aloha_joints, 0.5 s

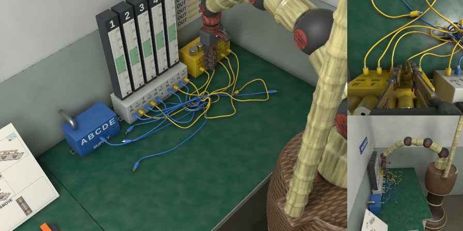R joints -2 63 17 50 0 50 -22, 801 32 60, -1 -1 -100, -42 91 0, 19. Torso joints 330. Base. Camera -396 584 1186, 64 -20 -74, -36 -93 -6
[-0.042, 1.098, 0.303, 0.877, -0.007, 0.871, -0.390, 0.14, 0.330, 0.000, 0.000, 0.000]

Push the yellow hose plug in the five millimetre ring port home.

[-0.037, 1.038, 0.314, 0.921, -0.007, 0.875, -0.404, 0.24, 0.330, 0.000, 0.000, 0.000]
